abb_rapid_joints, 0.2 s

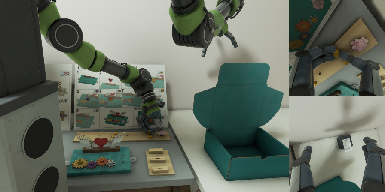R joints 22 37 79 32 -105 51, 729 -424 348, 56 -20 -81, 21 -91 37, 126, tips 0 -75 146, 12 74 147, -12 74 147. L joints -41 30 35 44 -65 79, 432 -175 9, 0 0 -100, -53 -85 0, 7, tips 0 13 129, 12 -11 130, -12 -11 131. Torso joints 779. Base. Camera -356 -356 463, 91 24 -33, 27 -96 3
T_ROB_R: MoveAbsJ [22.3,36.7,78.8,31.9,-105.5,50.6], vmax, fine, tool0;
T_ROB_R: g_MoveTo 126.1;
T_ROB_R: Set_thumb [0.0,-74.9,145.6];
T_ROB_R: Set_index [11.5,73.6,146.7];
T_ROB_R: Set_middle [-11.5,73.6,146.7];
T_ROB_L: MoveAbsJ [-40.8,29.5,35.3,44.3,-65.4,79.1], vmax, fine, tool0;
T_ROB_L: g_MoveTo 6.5;
T_ROB_L: Set_thumb [0.0,12.9,128.9];
T_ROB_L: Set_index [11.5,-10.7,130.2];
T_ROB_L: Set_middle [-11.5,-10.9,130.6];
Set_torso [779.4];
Set_base [0.0,0.0,0.0];

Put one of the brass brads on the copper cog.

T_ROB_R: MoveAbsJ [22.3,36.6,79.0,32.0,-105.6,50.7], vmax, fine, tool0;
T_ROB_L: MoveAbsJ [-41.7,22.0,54.6,41.5,-74.5,86.4], vmax, fine, tool0;
T_ROB_L: g_MoveTo 0.0;
T_ROB_L: Set_thumb [0.0,10.5,127.8];
T_ROB_L: Set_index [11.5,-9.5,129.1];
T_ROB_L: Set_middle [-11.5,-8.2,129.3];
Set_base [0.1,0.0,0.0];
